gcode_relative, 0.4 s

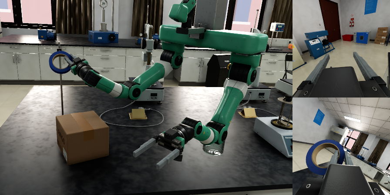R 445 -511 445, -16 -97 21, -91 23 36, 20. L 652 200 276, 99 0 -11, 0 -100 0, 80. Base. Camera 1192 630 711, -73 -60 -33, -65 75 6

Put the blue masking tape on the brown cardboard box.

T1 G91 G1 X-0.2 Y33.7 Z-64.1 A14.1 B-5.8 C4.1 S0.0
